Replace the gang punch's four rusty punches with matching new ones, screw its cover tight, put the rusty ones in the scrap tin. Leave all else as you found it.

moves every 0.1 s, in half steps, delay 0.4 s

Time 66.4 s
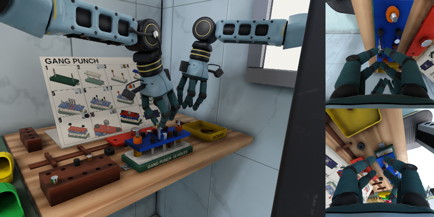C515 R517537419481598494531500405017t519484631i519517631m481516631r481484631e594479384 L499543393527594523434500575009t519515630i519491631m481494630r481506630e438477321

hold
L499506498t500492497i500513494m500512494r500489494
L499516498t500489496i500517491m500516491r500484491
L501526497i500518491m500517491
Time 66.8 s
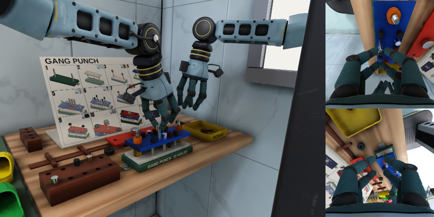C515 R517537419481598494531500405017t519484631i519517631m481516631r481484631e594479384 L499544393527594523434500575009t519515630i519491631m481494630r481506630e438477321

L501530497t500488496r500483491
L501530497i500518491m500517491
L499526498t500491497i500514494m500513494r500487494
L499518498t500497499i500505498m500505498r500496498
L498510497t500501500i500499500m500499500r500501500
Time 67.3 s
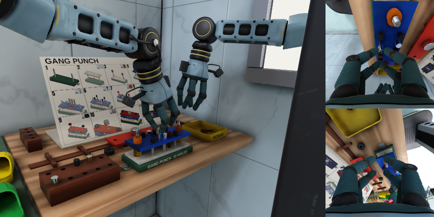C515 R517537419481598494531500405017t519484631i519517631m481516631r481484631e594479384 L499548393527594523434500575008t519515630i519491631m481494630r481505630e440478321

Lt500504500i500497500m500497500r500503500
R498500497 L500500496m500497500r500503500
R487500489499494503500 L498486497
R471500478499488505500 L496468498t500506500i500493500m500492500r500507500
